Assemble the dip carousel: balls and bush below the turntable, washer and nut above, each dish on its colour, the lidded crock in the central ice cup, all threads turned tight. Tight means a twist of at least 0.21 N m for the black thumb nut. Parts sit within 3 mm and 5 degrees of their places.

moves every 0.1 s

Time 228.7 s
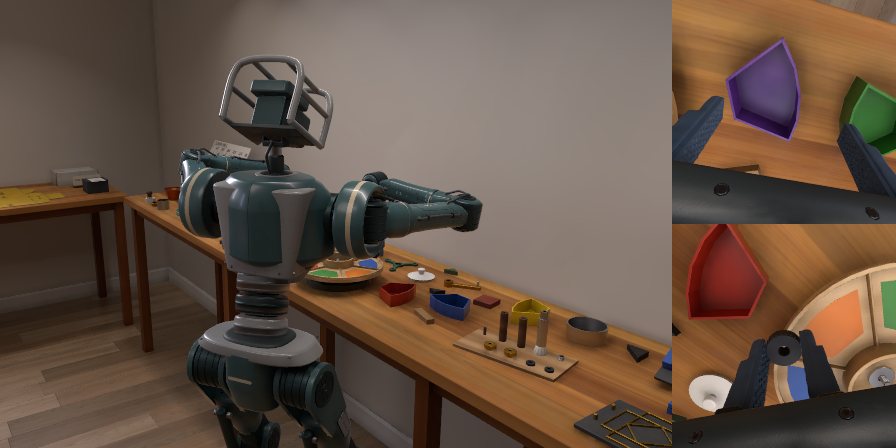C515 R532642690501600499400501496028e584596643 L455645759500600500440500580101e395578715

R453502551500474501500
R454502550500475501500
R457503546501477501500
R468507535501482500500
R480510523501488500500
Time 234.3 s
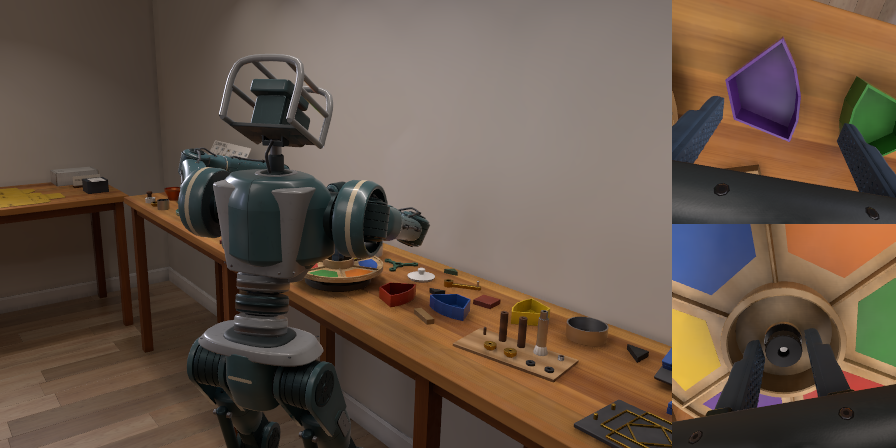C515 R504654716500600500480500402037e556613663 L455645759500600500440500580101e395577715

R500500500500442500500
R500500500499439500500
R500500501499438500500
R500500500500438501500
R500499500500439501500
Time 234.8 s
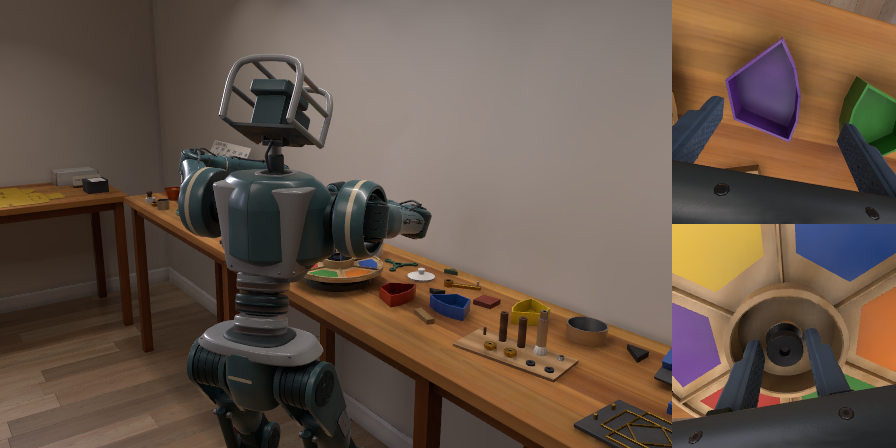C515 R504654716500600500579500439037e557607664 L455645759500600500440500580101e395577715

R501500500500439500500
R500500500500439500500
R500500500500438501500
R500499500500439501500
R500500501500439500500
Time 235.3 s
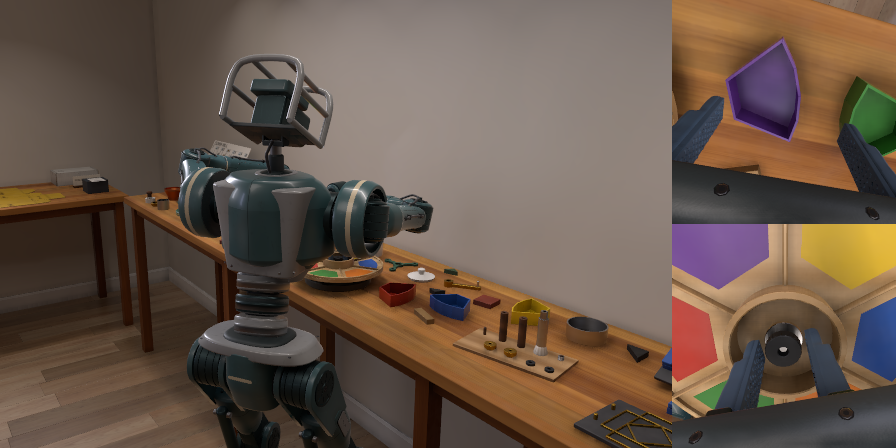C515 R504654716500600500590500544037e558603664 L455645759500600500440500580101e395577715

R499500500500439500500
R499500500500438500500
R500500500500438500500
R500500500499439500500
R500500500499439501500e500500500
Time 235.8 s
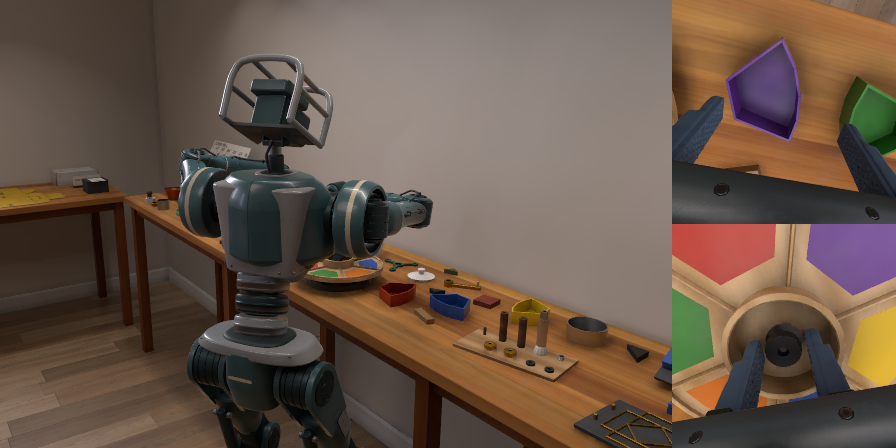C515 R504654716500600499499501600037e558600664 L455645759500600500440500580101e395577715

R500499500500439501500
R501500500500439500500
R500500500500438500500
R499500501500438500500
R500500500500443500463
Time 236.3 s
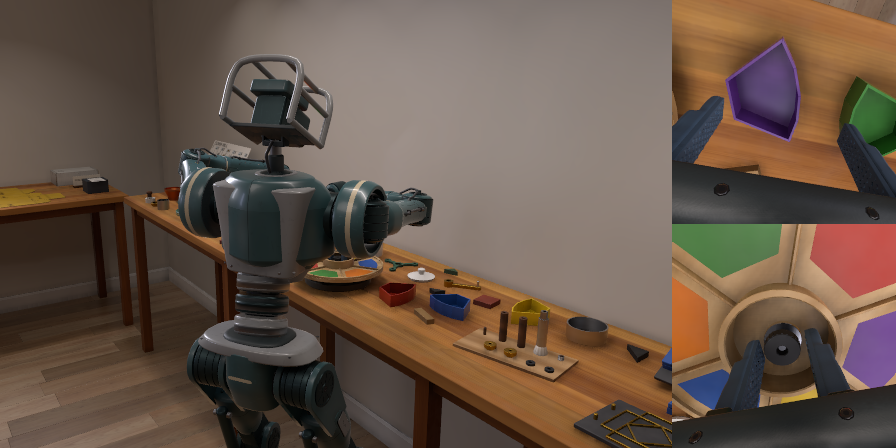C515 R504654716500600500410500543037e559599664 L455645759500600500440500580101e395577715

R500500500499463500500
hold
hold
R500499501501504500500
R500499501501525500500
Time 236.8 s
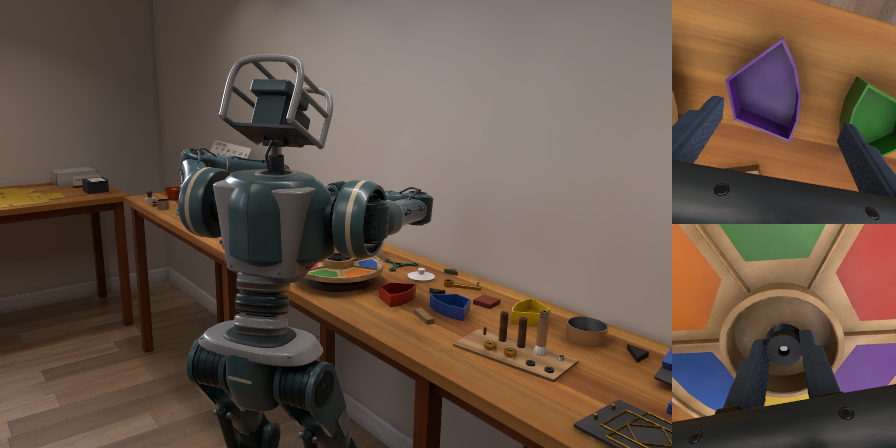C515 R504654716500600500404500527027e559598665 L455645759500600500440500580101e395577715

R499499501500548500500
R499500501500559500500
R499500501501562500500
R499500501501562500500
R499500501500562500500
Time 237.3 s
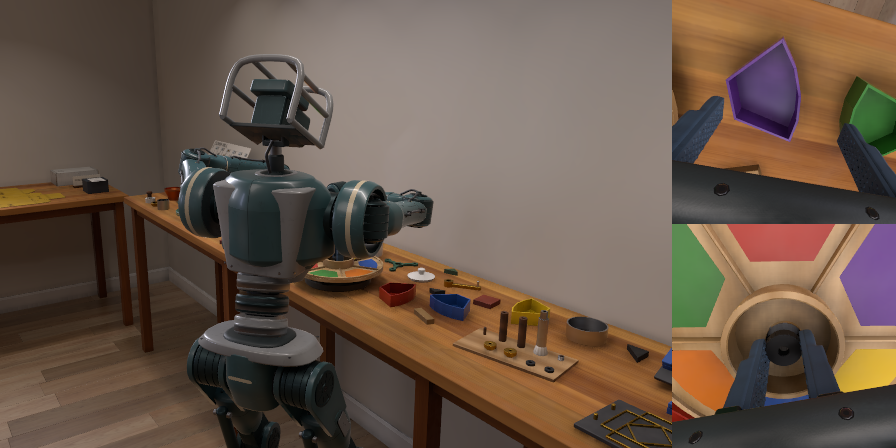C515 R504654716500600499478500597027e559600664 L455645759500600500440500580101e395577715

R499500501500562500500
R499500501500562499500e498507500
R499500501500562499500
R499500501500562499500
R499500501501562500500
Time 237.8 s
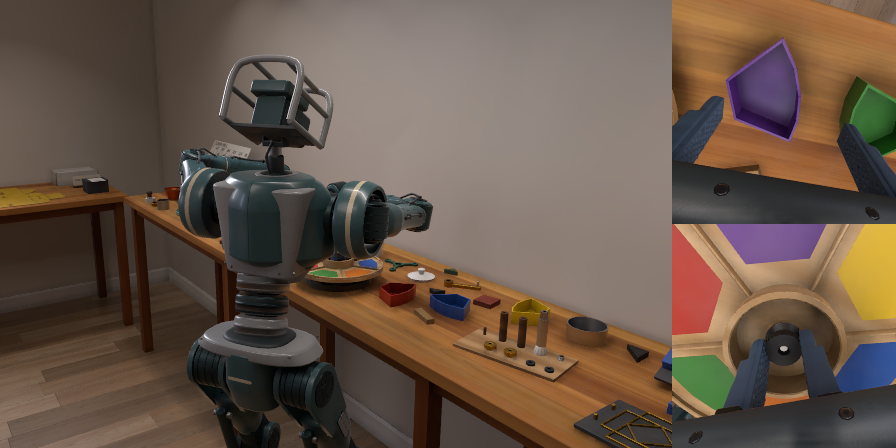C515 R504654716500600499578501562027e558603664 L455645759500600500440500580101e395578715

R499500501501563499500
R499500501501562499500
R500500501501562499500
R500500501501562499500e498508499
R500500501500563499500
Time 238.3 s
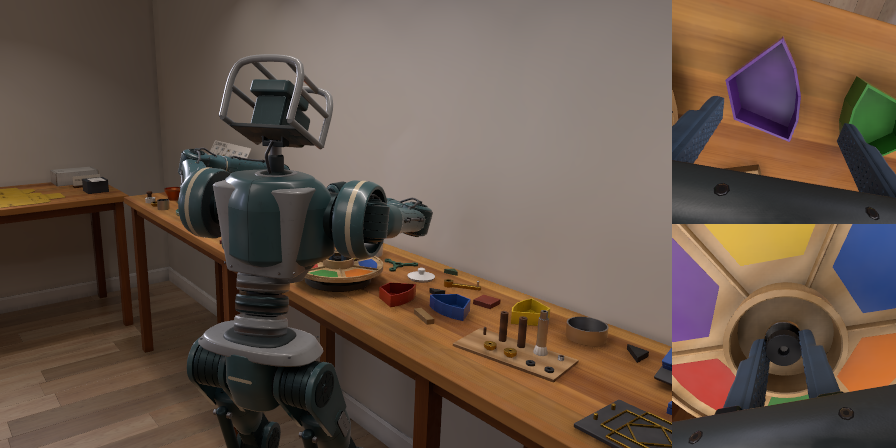C515 R504654716499600500594501467027e558606664 L455645759500600500440500580101e395578715

R500500501500562499500
R500500501500562499500
R500500501500562499500
R500500501500562499500e494511500
R500500501499562499500
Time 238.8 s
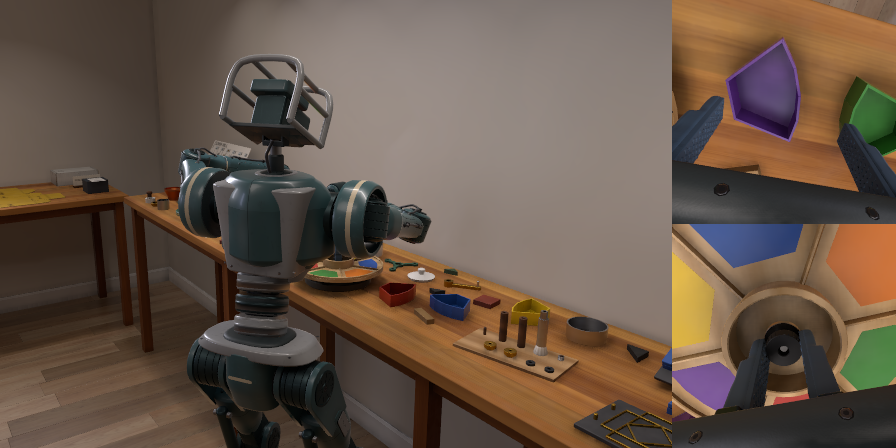C515 R504654716499600500500500400027e557610663 L455645759500600500440500580101e395577715

R500500501499558499500
R500500500500537499500
R500500500500515500500
hold
hold
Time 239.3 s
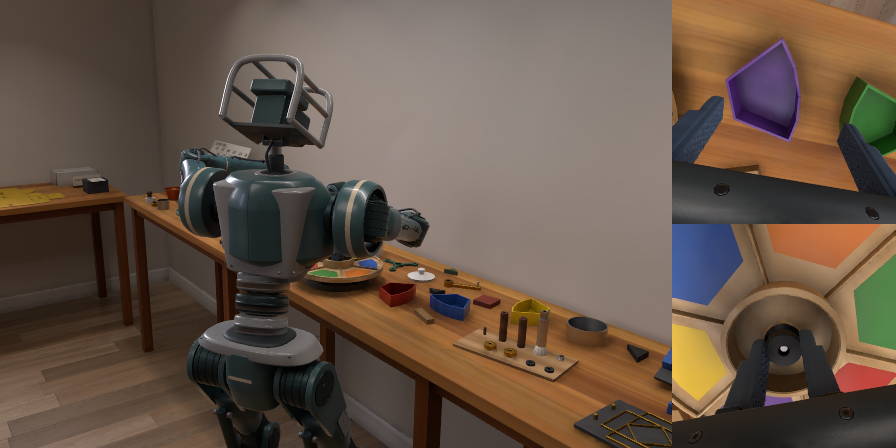C515 R504654716500600500456500410027e555613663 L455645759500600500440500580101e395577715

R500500500500500500510
hold
hold
hold
R500500500500496500500
R500500500500475500500
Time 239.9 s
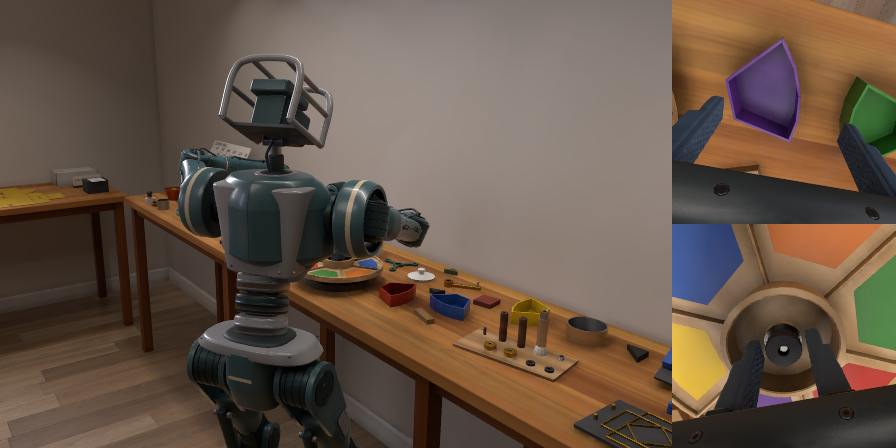C515 R504654716500600500458500409037e555613663 L455645759500600500440500580101e395577715

R500500501500453500500
R500500500499441500500
R500500500499439500500
R500500500500438501500
R501500500500438501500
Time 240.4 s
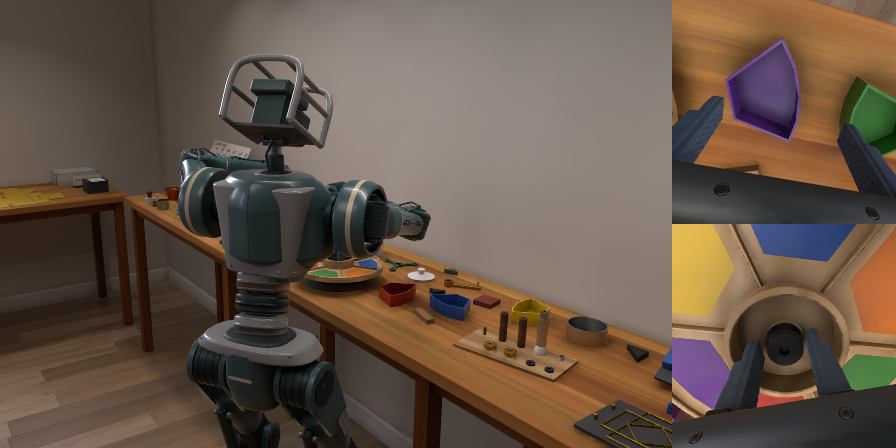C515 R504654716500600500554500416037e557608664 L455645759500600500440500580101e395577715

R500499500500439500500
R500500500500439500500
R499500500500438501500
R500500500500439501500
R500499500500439500500
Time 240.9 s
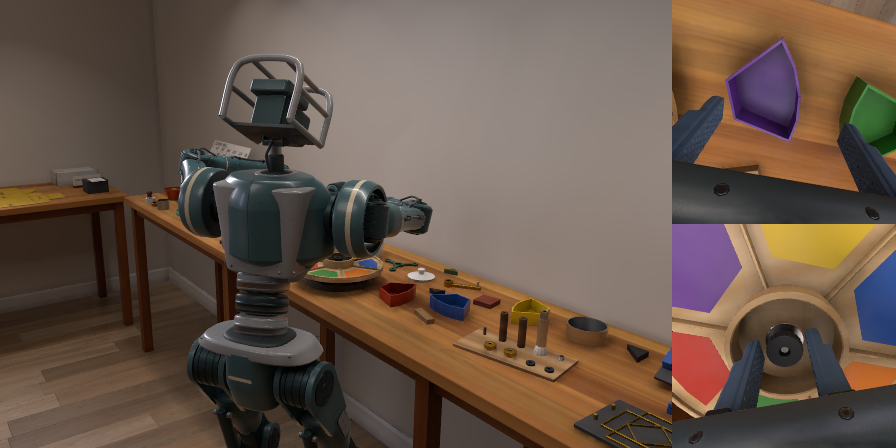C515 R504654716500600500600500501037e558604664 L455645759500600500440500580101e395577715

R500500500500439500500
R500500500500439500500
R500500500500438501500
R500500500500438501500
R500500500500439500500
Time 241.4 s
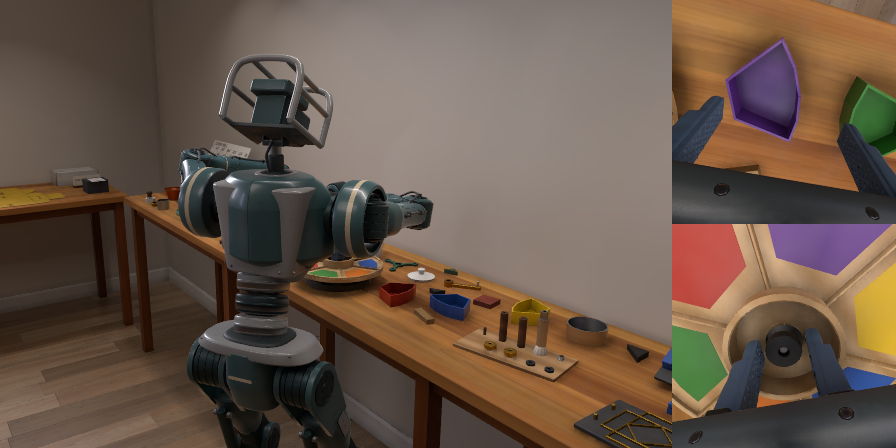C515 R504654716499600500542500591037e559601664 L455645759500600500440500580101e395577715

R500500500500439500500
R500500500500438500500
R500500501500438500500
R500500500499439500500e500499500
R500500500499439500500
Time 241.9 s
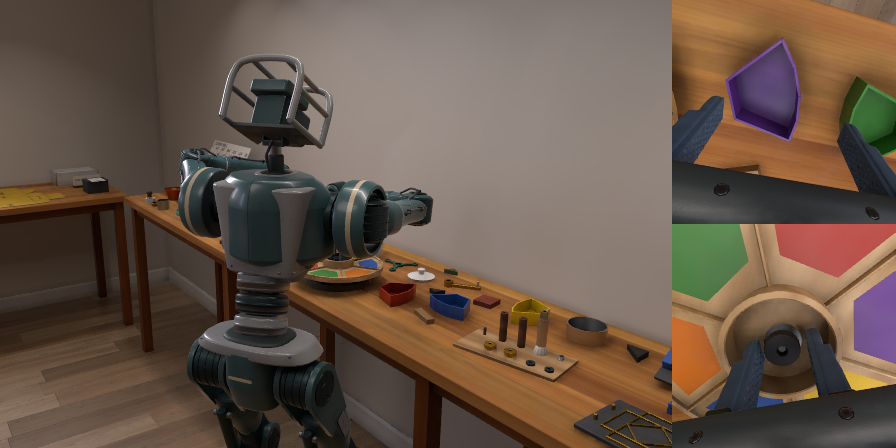C515 R504654716500600500428500570037e559599665 L455645759500600500440500580101e395578715

R500500500500443500462
R500499500500464500500
R500500500500486500500
hold
R499500501500504500500
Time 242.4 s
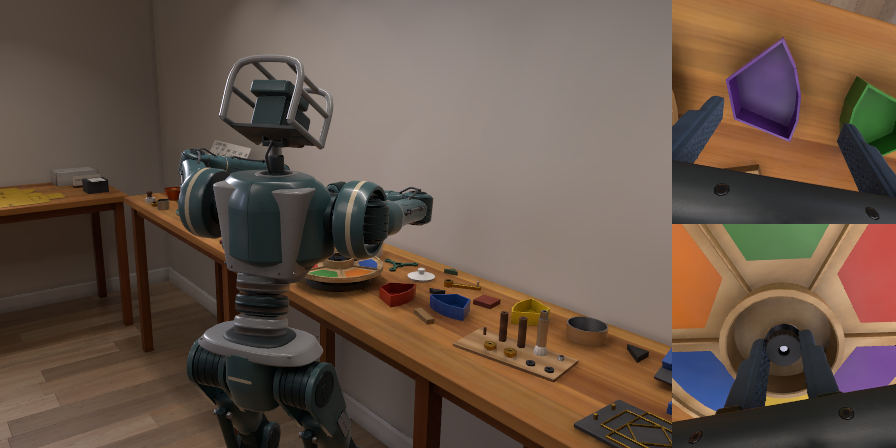C515 R504654716500600500402500521027e559598665 L455645759500600500440500580101e395578715

R500500501500525500500
R500500501500548500500
R499500501500560500500
R499500501501562500500
R499500501501562500500
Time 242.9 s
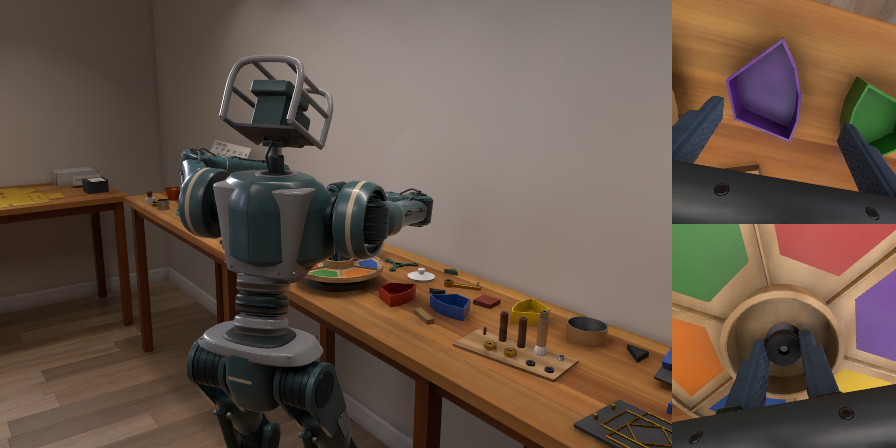C515 R504654716500600499447500585027e559599664 L455645759500600500440500580101e395578715

R499500501500562500500
R499500501500563500500e499508499
R499500501500563499500
R499500501500563499500
R499500501500562499500
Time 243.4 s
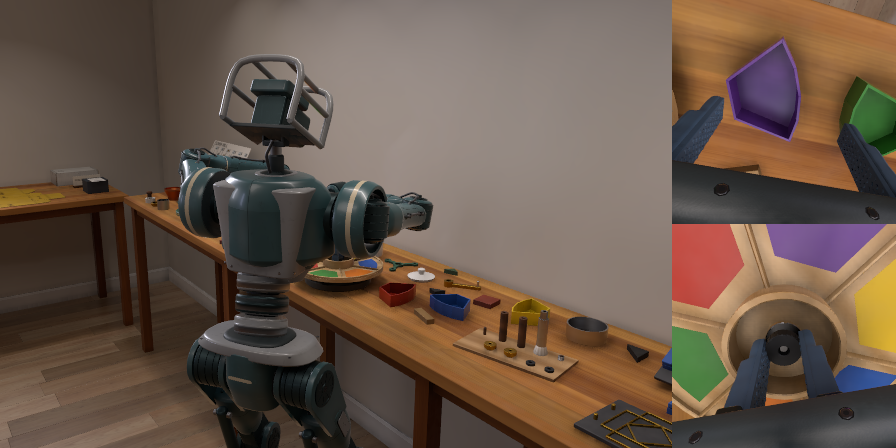C515 R504654716500600499554501584027e558602664 L455645759500600500440500580101e395578715

R499500501501562500500
R499500501501562500500
R499500501500562499500
R500500501500562499500
R500500501501563499500
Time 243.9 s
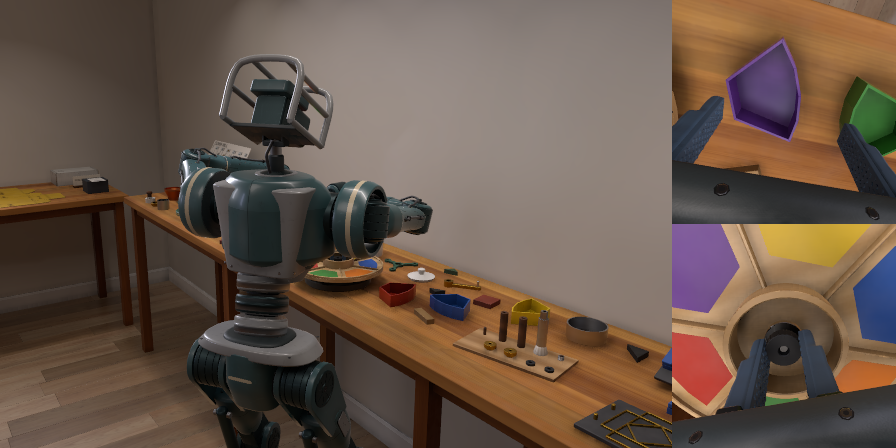C515 R504654716499600499599501489027e558605664 L455645759500600500440500580101e395578715

R500500501501563499500e498509499
R500500501500562499500
R500500501500562499500
R500500501500562499500
R500500501500563499500
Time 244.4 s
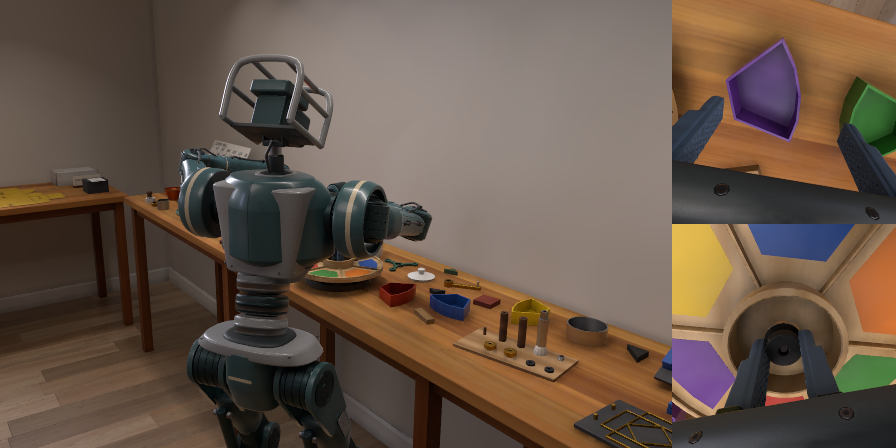C515 R504654716499600500533500406027e557609663 L455645759500600500440500580101e395578715

R500500501499563499500
R500500501499558499500
R500500500499537499500e495508500
R500500500499515499500
hold
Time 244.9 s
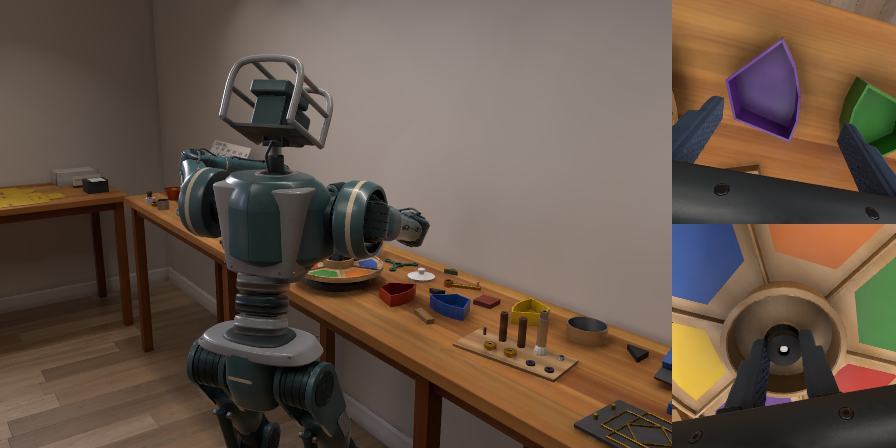C515 R504654716500600500457500410027e555613663 L455645759500600500440500580101e395578715

hold
R500500500500501500510
hold
hold
hold
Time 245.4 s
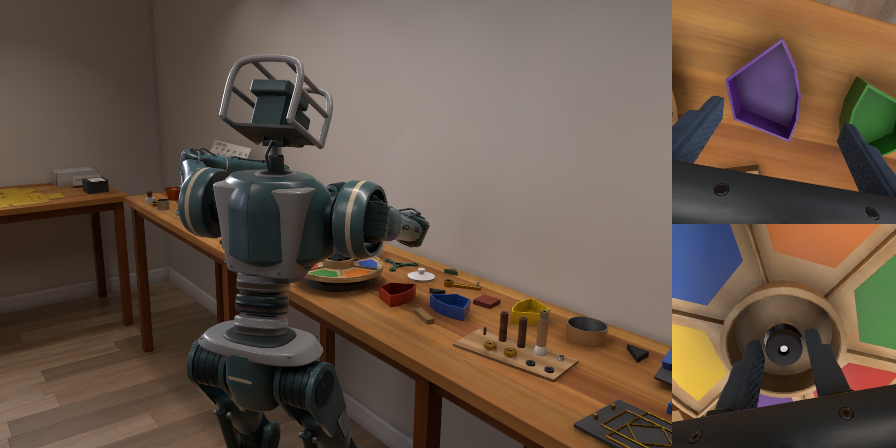C515 R504654716500600500456500410037e555613663 L455645759500600500440500580101e395578715

R500500500499495500500
R500500500500475500500
R500500500500453500500
R500500500500441500500
R500500501500439501500
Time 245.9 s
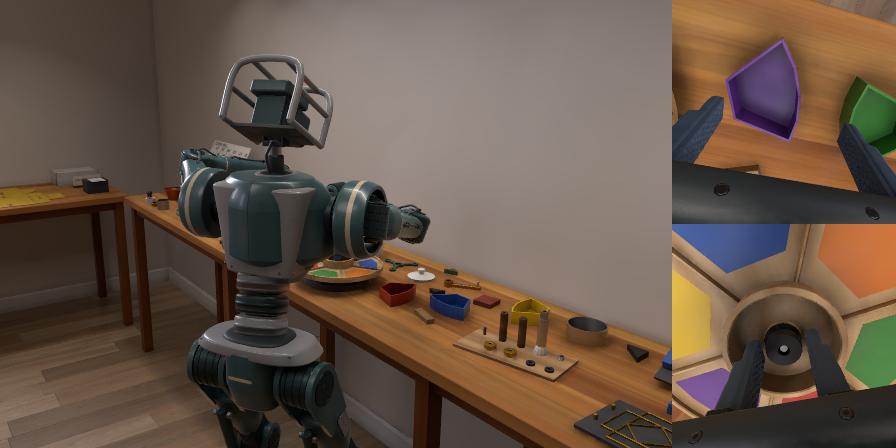C515 R504654716500600500512500401037e556610663 L455645759500600500440500580101e395578715

R500500500499438501500
R501500500500439500500
R500499500500438500500
R500500500500438500500
R500500500500438501500
